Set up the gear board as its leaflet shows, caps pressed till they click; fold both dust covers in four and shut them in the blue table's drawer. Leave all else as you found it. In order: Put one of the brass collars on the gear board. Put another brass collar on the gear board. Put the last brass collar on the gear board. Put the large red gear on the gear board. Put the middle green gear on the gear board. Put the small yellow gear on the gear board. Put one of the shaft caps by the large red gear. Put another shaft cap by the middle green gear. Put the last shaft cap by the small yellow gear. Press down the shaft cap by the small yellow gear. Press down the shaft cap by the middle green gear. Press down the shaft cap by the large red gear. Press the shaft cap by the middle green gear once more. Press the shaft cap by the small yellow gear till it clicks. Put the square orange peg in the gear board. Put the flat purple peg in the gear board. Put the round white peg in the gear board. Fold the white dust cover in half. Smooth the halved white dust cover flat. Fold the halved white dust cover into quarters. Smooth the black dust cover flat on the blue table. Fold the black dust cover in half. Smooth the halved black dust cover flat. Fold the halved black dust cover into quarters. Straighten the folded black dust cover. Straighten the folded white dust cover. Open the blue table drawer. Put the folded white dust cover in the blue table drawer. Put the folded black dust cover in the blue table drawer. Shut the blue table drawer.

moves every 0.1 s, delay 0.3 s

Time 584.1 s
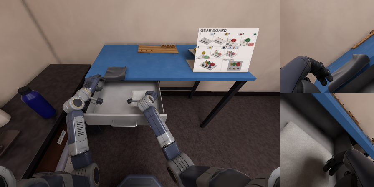C546 R517647372518596522515475596049t516515624i523579626m506579625r490540566l478539559e540629269 L438613378512571570489571430036t515478624i524428626m506427625r490459565l478461559e446633261 E500546

R494470497504496502500 L500500501
R489471495505493502500 L500500502
R485474494507490503500 L500500502501501500500
R482476494509489504500 L501500503
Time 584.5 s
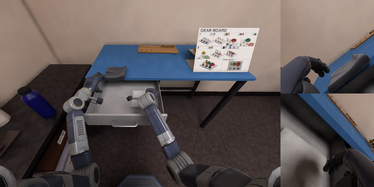C546 R516638371517595525514473595050t516514624i523579626m506579625r490540566l478539559e539628271 L438613379512571570489571430083t515502625i524404625m506404625r490459565l478461559e446633261 E500546

R482478496509488504500 L501500503
R481479499509487504500 L501500504500501500500
R481480502508487504500 L501501505e502498507
R480482504508487504500 L500501505500501500500
